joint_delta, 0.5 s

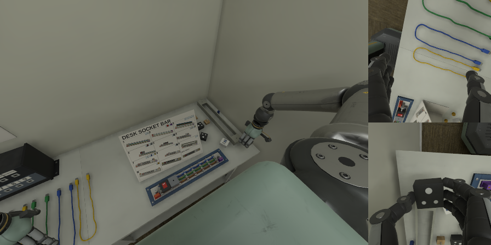R joints 74 86 -115 87 -50 1 -5, 333 -606 111, -1 0 -100, -12 99 0, 43, tips 0 -31 144, 23 29 147, 0 29 146, -23 30 146. L joints 100 71 -124 117 -66 -7 -32, 400 381 211, -1 -1 -100, 96 26 -1, 126, tips 0 76 145, 23 -74 147, 0 -74 147, -23 -74 147. Torso joints 917. Base. Head -30 50. Camera 120 -40 839, 56 -32 -77, -50 -87 0

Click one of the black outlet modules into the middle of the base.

R490489518658475396170486t500526491i500484496m500485496r500486497 Li500500500m500500500r500500500 B500500500
